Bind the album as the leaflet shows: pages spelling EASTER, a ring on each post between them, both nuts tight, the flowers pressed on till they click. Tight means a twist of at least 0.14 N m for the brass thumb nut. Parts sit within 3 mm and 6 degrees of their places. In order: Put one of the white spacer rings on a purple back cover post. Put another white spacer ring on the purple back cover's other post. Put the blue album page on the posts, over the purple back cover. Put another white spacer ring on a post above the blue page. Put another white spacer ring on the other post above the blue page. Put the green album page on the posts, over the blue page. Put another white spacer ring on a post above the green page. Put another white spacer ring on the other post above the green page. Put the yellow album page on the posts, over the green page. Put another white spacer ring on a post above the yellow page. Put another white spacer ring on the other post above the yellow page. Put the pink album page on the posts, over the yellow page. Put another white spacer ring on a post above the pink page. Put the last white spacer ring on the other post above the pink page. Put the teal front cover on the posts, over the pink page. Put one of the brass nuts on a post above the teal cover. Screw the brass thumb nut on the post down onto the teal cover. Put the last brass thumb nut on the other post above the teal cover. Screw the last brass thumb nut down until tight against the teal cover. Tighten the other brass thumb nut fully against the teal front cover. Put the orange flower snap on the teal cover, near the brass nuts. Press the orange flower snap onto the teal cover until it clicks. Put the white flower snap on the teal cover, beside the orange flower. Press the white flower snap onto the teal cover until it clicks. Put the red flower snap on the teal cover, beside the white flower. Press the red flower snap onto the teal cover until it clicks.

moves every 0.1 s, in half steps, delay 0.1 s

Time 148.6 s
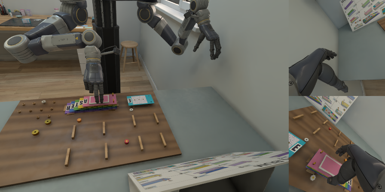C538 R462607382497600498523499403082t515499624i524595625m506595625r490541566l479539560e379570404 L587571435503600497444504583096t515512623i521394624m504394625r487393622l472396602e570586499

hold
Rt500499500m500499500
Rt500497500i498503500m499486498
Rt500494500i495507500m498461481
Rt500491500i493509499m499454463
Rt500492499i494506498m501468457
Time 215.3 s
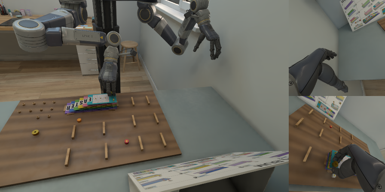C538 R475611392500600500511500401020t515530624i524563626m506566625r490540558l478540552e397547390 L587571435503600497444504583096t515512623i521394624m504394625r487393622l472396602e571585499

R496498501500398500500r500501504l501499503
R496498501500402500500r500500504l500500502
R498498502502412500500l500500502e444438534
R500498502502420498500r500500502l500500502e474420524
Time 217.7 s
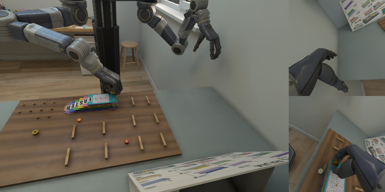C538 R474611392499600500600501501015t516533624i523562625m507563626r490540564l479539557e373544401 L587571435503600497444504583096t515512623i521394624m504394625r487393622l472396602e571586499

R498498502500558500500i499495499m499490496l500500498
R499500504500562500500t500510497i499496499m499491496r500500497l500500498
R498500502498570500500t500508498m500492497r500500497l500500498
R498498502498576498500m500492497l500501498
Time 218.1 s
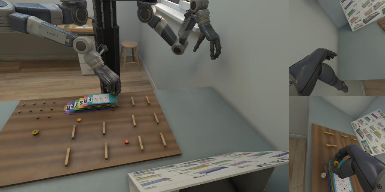C538 R474611392499600501590501457014t516534623i523562625m506562626r490540561l479539555e375539400 L587571435503600497444504583096t515512623i521394624m504394625r487393622l472396602e571585499

R498498500500586498500t500510497m500491497r500501497l500501498
R500498500500596500500t500511497m499490496l500501498e590558460
R500498502500602502500
R500500502498600502500r499501499l500501499
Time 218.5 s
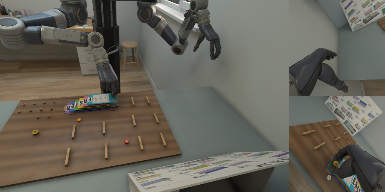C538 R475611392501600500538500408014t515533624i523562625m506562626r490541557l479541552e392555392 L587571435503600497444504583096t515512623i521394624m504394625r487393622l472396602e571585499

R498500502498584502500e602536480
R497500503500564502500t500509497i500497499m500494497e576496484
R497498503500536500500t500503499i500499500m500498499r501500500e545476488
Rt500499500i500501500m500501500r501499500l500499500
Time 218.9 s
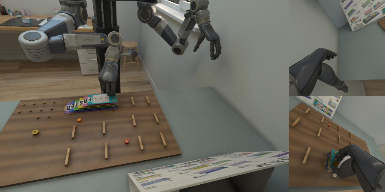C538 R475611392500600500486500401014t515533624i523562625m506562626r490542557l478541551e407559389 L587571435503600497444504583096t515512623i521394624m504394625r487393622l472396602e571586499

R496498501500502500500t500498500i500502500m500502500e503486497
Rt500497500i500503500m500503500e504490499
Rt500497500i500503500m500503500
hold
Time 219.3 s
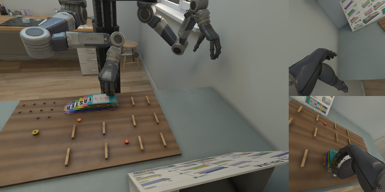C538 R475611392500600499480499402019t515530624i524564625m506564626r491541557l478541551e409556388 L587571435503600497444504583096t515512623i521394624m504394625r487393622l472396602e571585499

Rt500498500i500501500m500502500r500500503l501499503
R498500502500492500500t500498500r500499504
R498500502500482500500i500501500r499499507l501499506
R498498500500466500500
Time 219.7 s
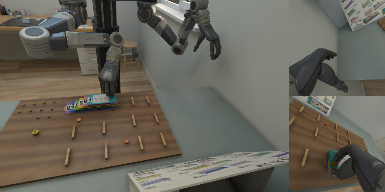C538 R475611393500600500485500401024t515528624i524566625m506567626r491540560l479540554e408556388 L587571435503600497444504583096t515512623i521394624m504394625r487393622l472396602e571585499

R498498500500448500500r499501503
R496498501500426500500r500500502l500500502e417462516
R496500501502410500500r500500502l500500502e400450527
R496500501500404500500
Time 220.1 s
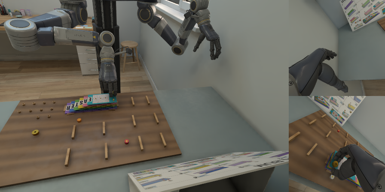C538 R475611392499600500530500405026t515527624i524567625m506568626r490540565l479539558e396550390 L587571435503600497444504583096t515512623i521394624m504394625r487393622l472396602e571586499

R496498501500404498500e409440542
R497498503502414498500
R498498500502424500500
R500498500502432500500
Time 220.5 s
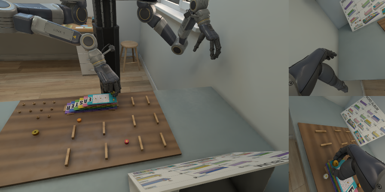C538 R474611393499600500583501445026t515527624i524567625m506567626r490540566l479539560e378537398 L587571435503600497444504583096t515512623i521394624m504394625r487393622l472396602e570585500

R500498498500442498500e494468509
R500498498499448496500e487510507
R500498498502450498500e484546503
R500498498500446500500e484588501
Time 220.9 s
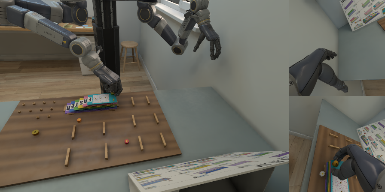C538 R474611392499600499599500485026t515527624i524567625m506568626r490540566l479539560e376530400 L587571435503600497444504583096t515512623i521394624m504394625r487393622l472396602e570585500

R498498502500432500500e494626501
R498498502500422500500e517612494
R498500502500426500500
R500500502500436500500t500501500i500499500m501497499
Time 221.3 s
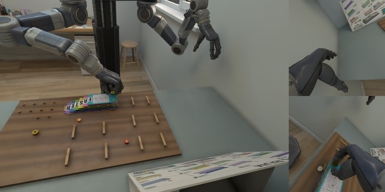C538 R474611392500600500594500535026t515527624i524567625m506568626r490540566l479539560e376551400 L587571435503600497444504583096t515512623i521394624m504394625r487393622l472396602e571585499

R500500502500460500500t500504500i500496500m501494499
R500498500500484500500m500495500
Ri500496500m500496500
R498500500498502500500t500503500i500496500m500501500
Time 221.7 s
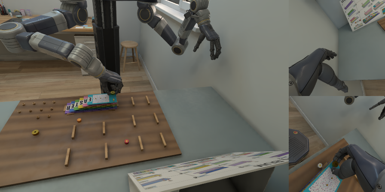C538 R474611392500600500582500557018t515530624i524564625m506563626r490540566l479539560e381556397 L587571435503600497444504583096t515512623i521394624m504394625r487393622l472396602e571585499

R498502500498522500500t500503500i500496500e489488504
R498500500500546500500t500503500i500501500
R497498503500562500500t500502499i500499499m500496499
R498500502500570500500t501506498i499497499m500494498r500501498l500500498e468454515
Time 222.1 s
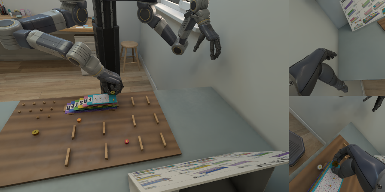C538 R474611392500600500593500537017t515532624i524562625m507565625r490540566l479539560e378554399 L587571435503600497444504583096t515512623i521394624m504394625r487393622l472396602e571586499

R498500502500572500500t501507498i499494499m499493498r500500497l501500497
R498498502500568500500t501509498i499494499m499493498e490436502
R498500502498562500500t501510497i499494498r500500497l501501497e505438497
R498500502498558500500t501511497i499494498r500500497
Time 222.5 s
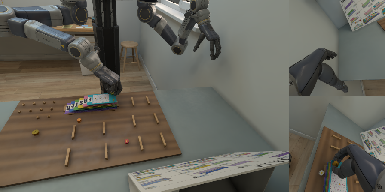C538 R474611392499600500599501486014t515533624i524561625m506563625r490540563l479539557e373542401 L587571435503600497444504583096t515512623i521394624m504394625r487393622l472396602e570585500

R497500503500560500500l500500498
R498500502500566500500m500493497r500500497l500500498
R498500500500572498500t502509497l500500498
R498498500500584498500t502510497r500501497l500501498
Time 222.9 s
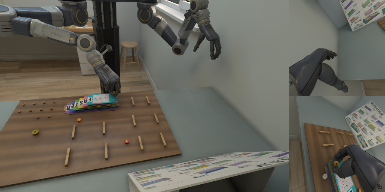C538 R474611393499600500582501442013t515534624i524561625m506563625r490540560l479540554e375542400 L587571435503600497444504583096t515512623i521394624m504394625r487393622l472396602e571586499

R500498500500596500500
R500498500498602500500e610552458
R500500500498600502500t500510497i498493498r500501499l500501498
R500500502500588502500e606536478
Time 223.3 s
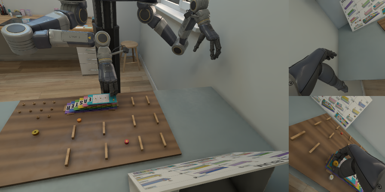C538 R475611392501600500524500403013t516534624i524561625m506562625r490541557l478541552e390555393 L587571435503600497444504583096t515512623i521394624m504394625r487393622l472396602e571586499

R498500502500570502500t500509497i499494498m500495498l500501499e586506484
R497498503498542502500t500504499i500498499m500498499l500500501e552484487
R496498501t501500500i500501500m500501500r500499501e521476492
R496498501500484500500t501498500i500502500m500502500e489460494
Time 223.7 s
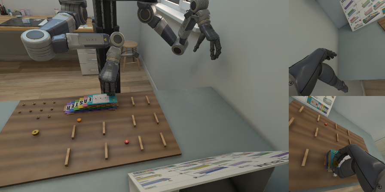C538 R475611392500600500481500402014t515533624i524561625m506562625r490542557l478542551e408558389 L587571435503600497444504583096t515512623i521394624m504394625r487393622l472396602e571586499

R496498501500456500500t501497500i500503500m500503500
R496500501500430500500t500497500i500504500m500504500
R496500501502410500500m500503500
R496498501502400500500t499497500r500500502l501498503
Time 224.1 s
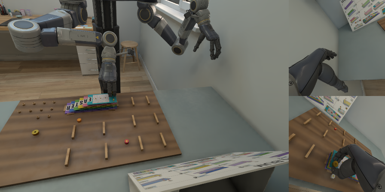C538 R475611392500600500520500402021t516530624i524565625m506566625r490541558l478541552e400551389 L587571435503600497444504583096t515512623i521394624m504394625r487393622l472396602e571586499

R496498501500398500500r500498503l500499503e395448543 Le500500498
R498498502500406498500t499498500r500500505l501499505
R498498502502418498500i500501500r500500504l500499504e459430529
R498498500502426498500t500499500r500500503l501499504
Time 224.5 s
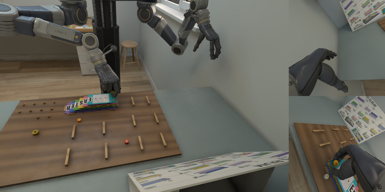C538 R474611393499600500580501440025t515527624i524567625m506567625r490540562l479540556e379540397 L587571435503600497444504583096t515512623i521394624m504394625r487393622l472396602e571586499

R500496498500438498500m501500500r500500502l500500502
R502496498500448498500r500500502e503472503
R500498498502450498500l500500501
R500498498502450498500e478572503
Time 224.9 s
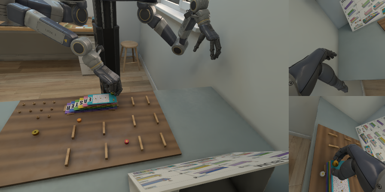C538 R474611392499600500598501481026t515527624i524567625m507567625r490540565l478539559e378527400 L587571435503600497444504583096t515512623i521394624m504394625r487393622l472396602e571586499

R500498500500440498500r500500501e482620502
R498498502500426500500e502628498
R498500502500424500500
R500502502500432500500
